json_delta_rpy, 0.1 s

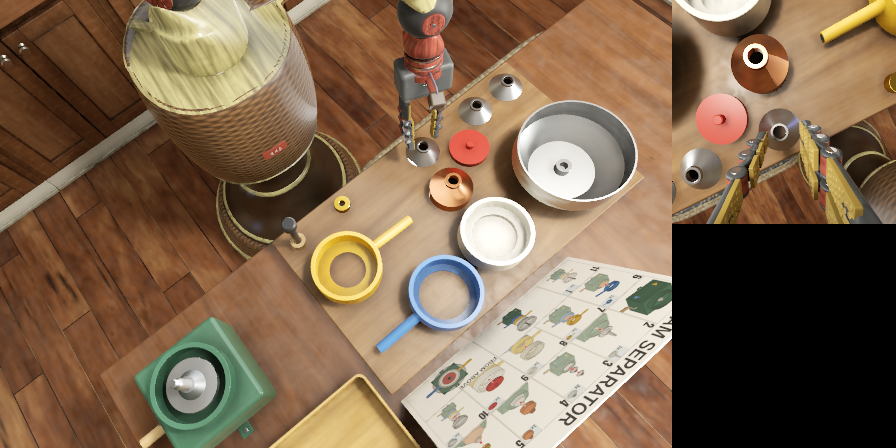R 392 241 90, 16 -7 -98, -32 -95 1, 40. Camera 764 -96 939, -34 10 -94, 54 83 -11

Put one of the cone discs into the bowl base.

{}
